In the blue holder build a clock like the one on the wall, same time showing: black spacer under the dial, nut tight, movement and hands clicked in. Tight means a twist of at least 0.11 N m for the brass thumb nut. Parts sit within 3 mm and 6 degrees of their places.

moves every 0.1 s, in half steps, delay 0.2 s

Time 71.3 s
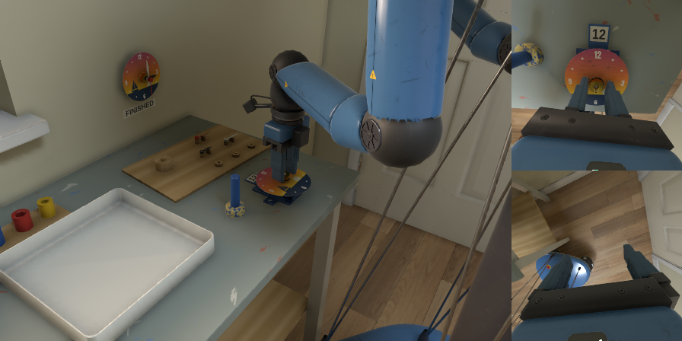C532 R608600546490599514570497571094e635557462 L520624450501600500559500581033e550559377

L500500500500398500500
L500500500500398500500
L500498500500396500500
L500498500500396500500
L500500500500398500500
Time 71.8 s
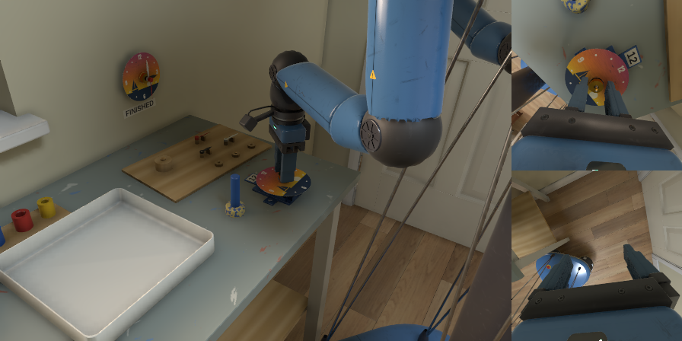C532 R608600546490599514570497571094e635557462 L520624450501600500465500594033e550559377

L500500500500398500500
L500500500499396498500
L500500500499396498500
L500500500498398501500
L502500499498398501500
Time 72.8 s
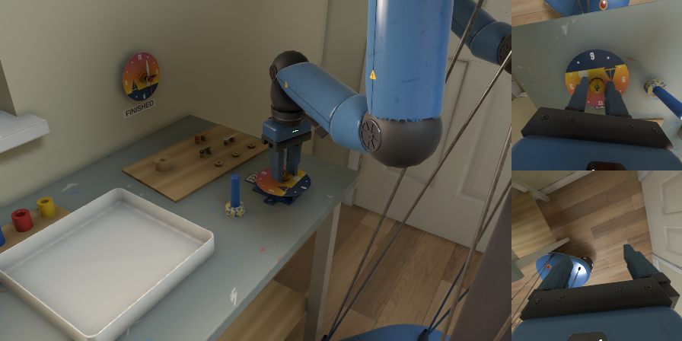C532 R608600546490599514570497571094e635557462 L520624450501600500427500432033e550559377

L500500500500398500500
L500500500500396500500
L500500500500396500500
L500498500500396500500
L500498500500396500500
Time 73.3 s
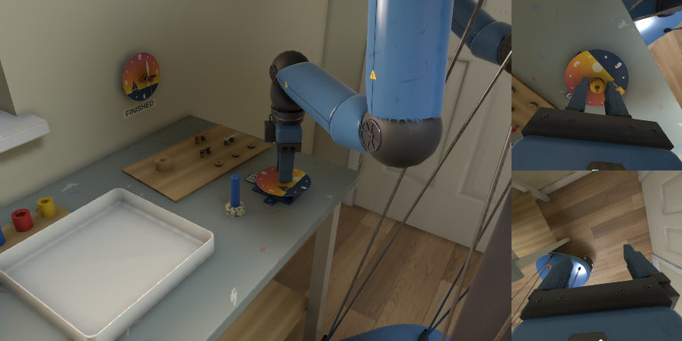C532 R608600546490599514570497571094e635557462 L520624450500600500516500401033e550559376

L500500500500398500500
L500500500498398501500
L500500500498404501487
L500500500500440500500
hold
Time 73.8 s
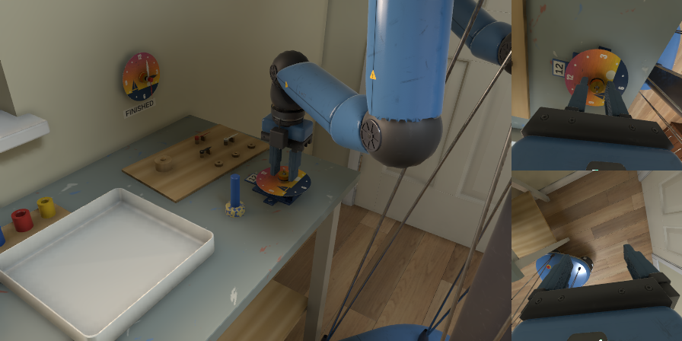C532 R608600546490599514570497571094e635557462 L520624451500600500594500467033e550559377

hold
L500498500500500500500
hold
hold
hold
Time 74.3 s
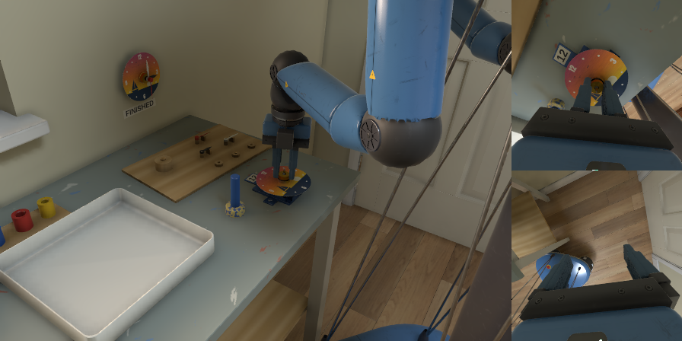C532 R608600546490599514570497571094e635557462 L520624450500600500599500484023e550559377

L500500500500544500500
L500500500500588500500
L500500500500602500500
L499500498502602499500
L499500498502602499500
L498500501500604500500
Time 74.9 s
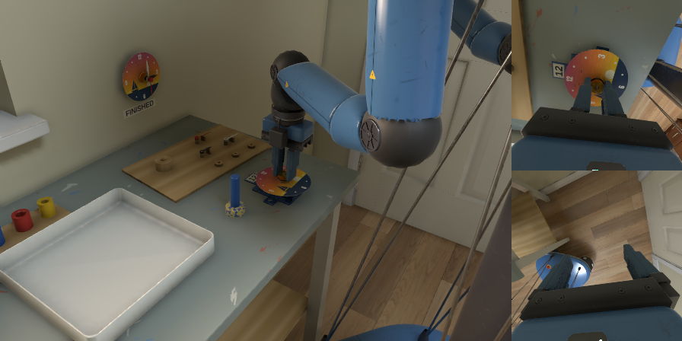C532 R608600546490599514570497571094e635557462 L520624450500600500578500437023e550559377

L498500501500604500500
L498500501500604500500
L498500501501602502500
L498500501503602500500
L498500501502604499500
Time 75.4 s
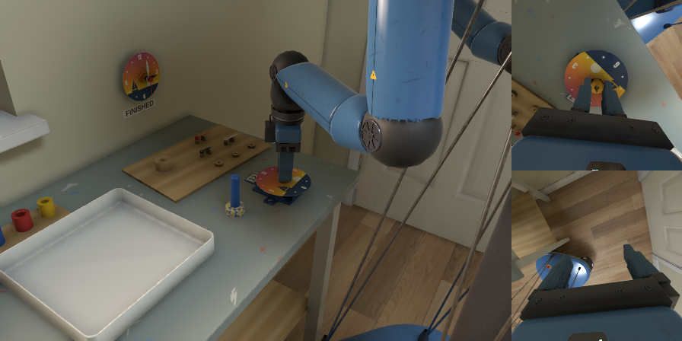C532 R608600546490598514570497571094e635557462 L521624450501600500490500400023e550559377

L497500502500604500500
L498500504500604500500
L498500504503602500500
L500500503503602500500
L500500503502604499500
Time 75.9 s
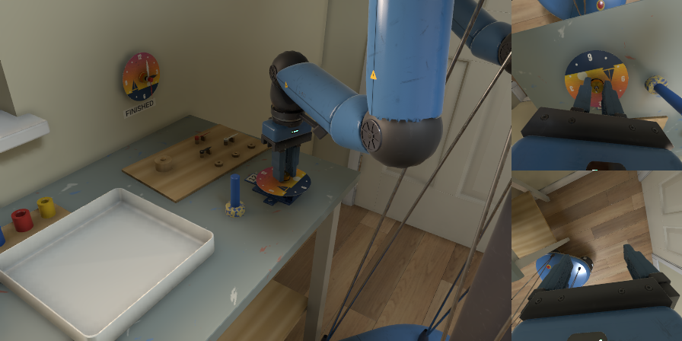C532 R608600546490598514570497571094e635557462 L520625450501600499412500453023e550559377

L500500503500604500500
L500500503500604500500
L501500504502604499500
L501500504502602499500
L502500503502602499500
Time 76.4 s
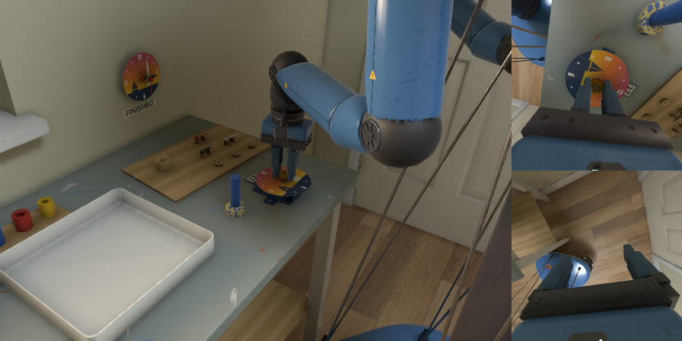C532 R608600546490599514570497571094e635557462 L520625450501600499412501547023e550559377

L502500503502604499500
L501500502502604499500
L501498502502604499500
L501498502502604499500
L501500502502602499500
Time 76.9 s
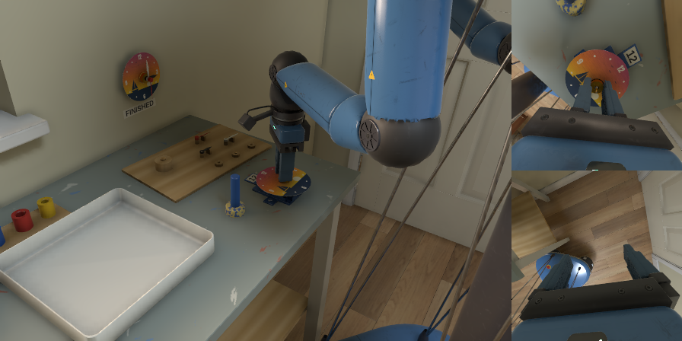C532 R608600546490599514570497571094e635557462 L520625450500600499499501600023e550559377

L503500500502602499500
L503500500502596499510
L503500500502560499500
L502498499500522500500
hold
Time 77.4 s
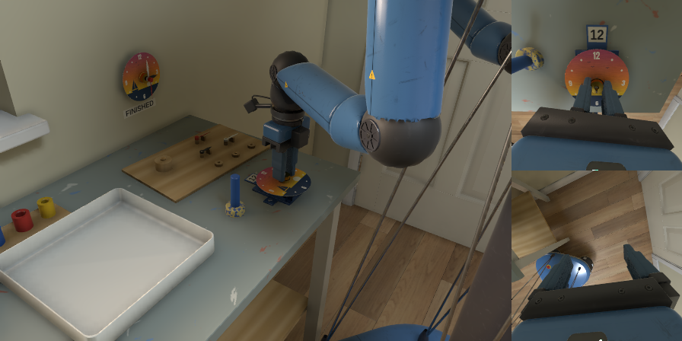C532 R608600546490599514570497571094e635557462 L520625450500600500575500566023e550559377

hold
L500500500
L500500500502492499500
L500500500500456500500
L500500500500416500500
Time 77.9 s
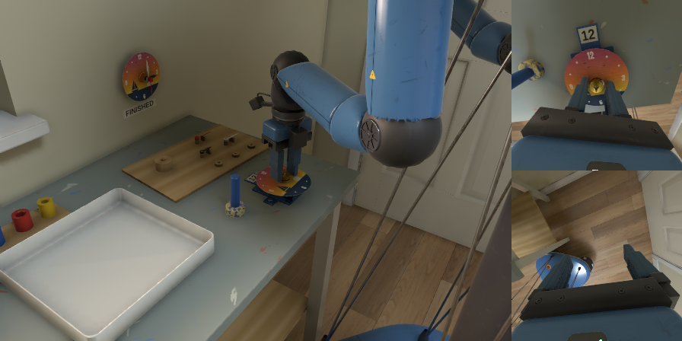C532 R608600546490599514570497571094e635557462 L520625450500600500582500558033e550559377

L500500500500400500500
L500500500500398500500
L500500500500398500500
L500500500500396500500
L500500500499396498500
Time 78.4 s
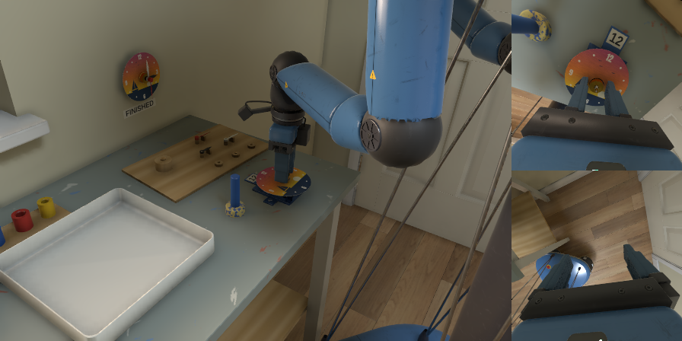C532 R608600546490599514570497571094e635557462 L520625450500600500523500597033e550559377

L500500500499398498500
L500498500498398501500
L502498499498396501500
L502500499500396500500
L500500500500398500500
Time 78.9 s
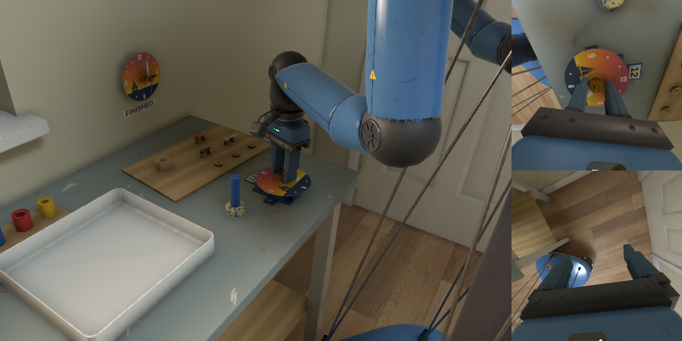C532 R608600546490599514570497571094e635557462 L520625450500600500425501566033e550559377

L500500500500398500500
L500500500500396500500
L500500500500396500500
L500498500500398500500
L500498500500398500500
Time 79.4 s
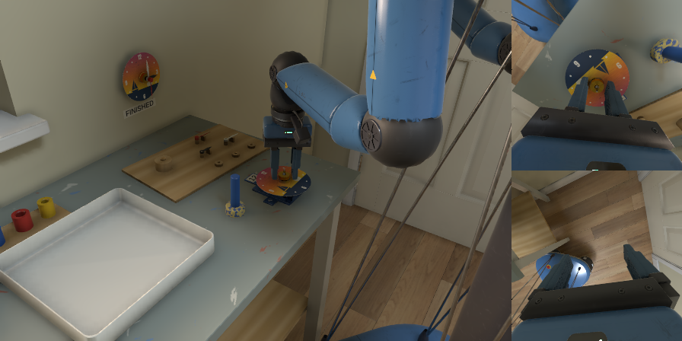C532 R608600546490599514570497571094e635557462 L520625450501600500401501484033e550559376

L500500500500396500500
L500500500500396500500
L500500500499398498500
L500500500499398498500
L500500500500396500500
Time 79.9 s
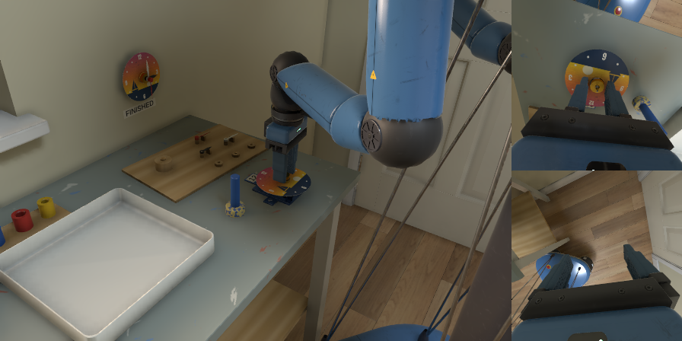C532 R608600546490599514570497571094e635557462 L520625450500600500459501409033e550559376

L500500500498396501500
L500498500498398501500
L500498500500398500500
L500500500500396500500
L500500500500396500500
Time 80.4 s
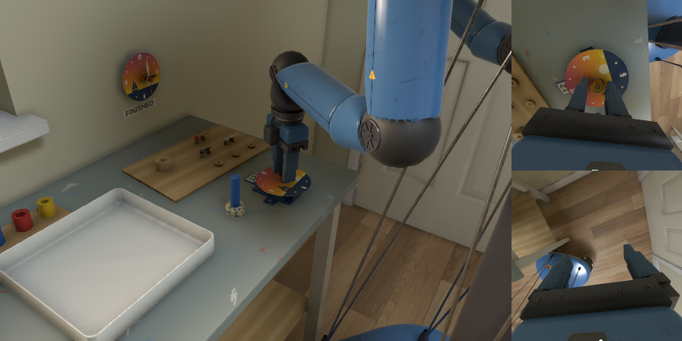C532 R608600546490599514570497571094e635557462 L520625451500600500552500415033e550559377

L500500500500404500487
L502500499500440500500
hold
hold
hold
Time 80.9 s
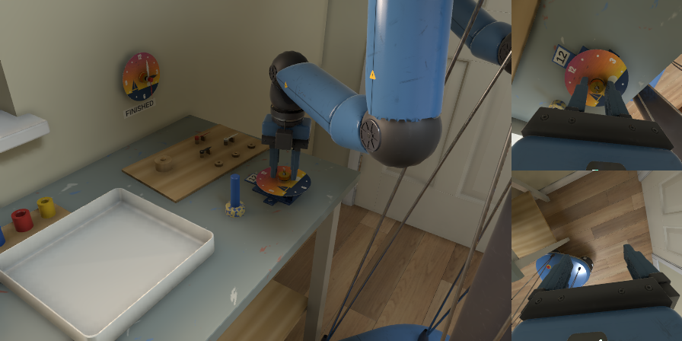C532 R608600546490599514570497571094e635557462 L520625450501600500598499483027e550559377

hold
L500498500500544500500
L500500500500586500500
L500500500500602500500
L500500500500604500500
L500500500500604500500
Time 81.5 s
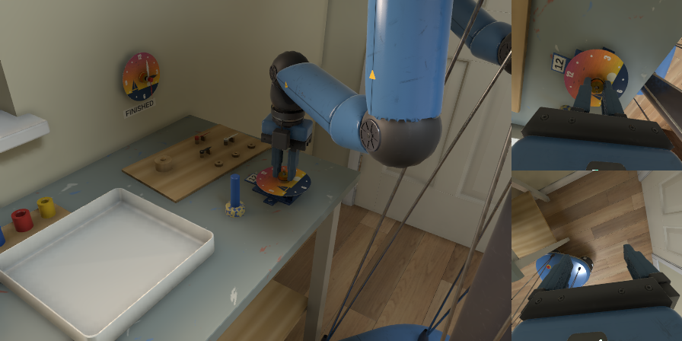C532 R608600546490599514570497571094e635557462 L520625450500600500588500453023e550559377

L498498501502602499500
L498500501502602499500
L498500501501604502500
L498500501501604502500
L498500501502604499500
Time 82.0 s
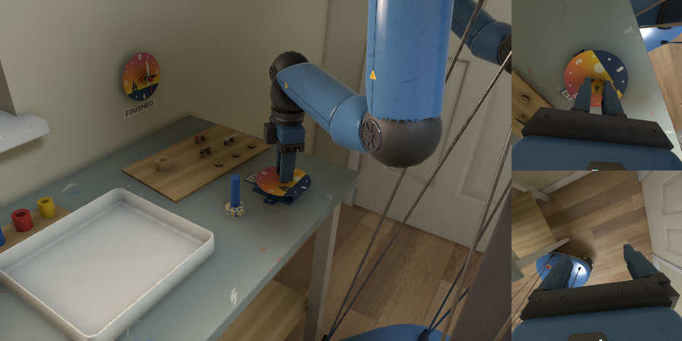C532 R608600546490599514570497571094e635557462 L521625450501600500511500401023e550559377

L498500501502604499500
L498500501500604500500
L500500503500602500500
L500498503502602499500
L500498503502604499500
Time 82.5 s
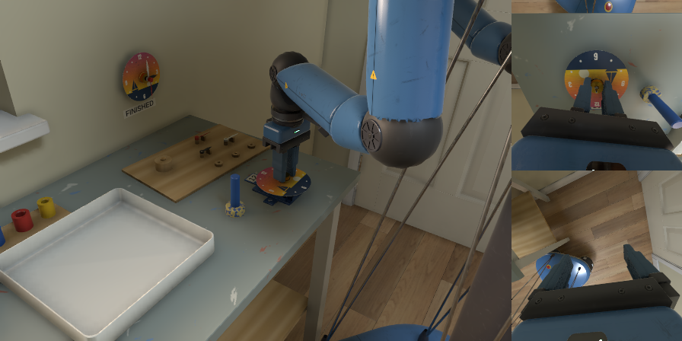C532 R608600546490599514570497571094e635557462 L520625450501600500423500436023e550559377

L500500503503604500500
L500500503503604500500
L500500503502604499500
L500500503502602499500
L501500504502602499500
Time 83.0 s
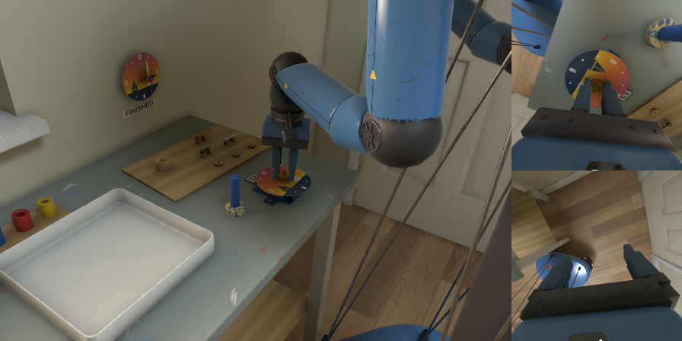C532 R608600546490599514570497571094e635557462 L520625450501600500404501529023e550559377

L502500503502604499500
L501500502502604499500
L501500502502604499500
L501500502502602499500
L501500502502602499500
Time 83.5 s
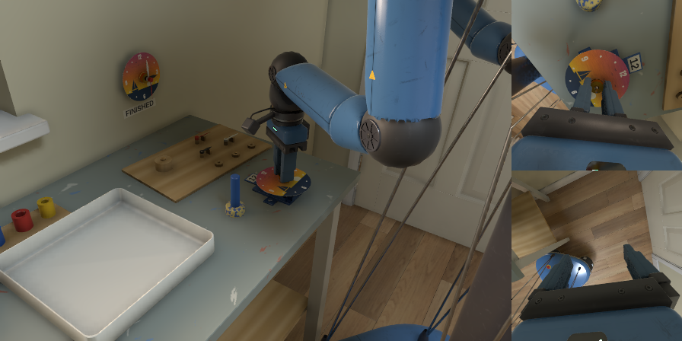C532 R608600546490599514570497571094e635557462 L520625450501600499471501596023e550559377

L501500502502604499500
L501500502503604500500
L501500502503596500510
L503500500500560500500
hold
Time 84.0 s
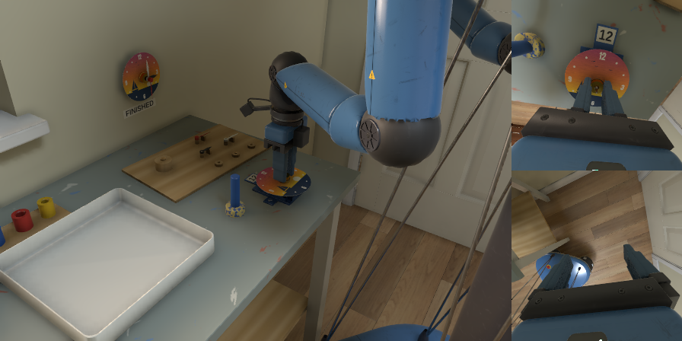C532 R608600546490599514570497571094e635557462 L520625450500600500570500572023e550559377

L500498500
L499498498502492499500
L499500498502456499500
L500500500500418500500
L500500500498400501500
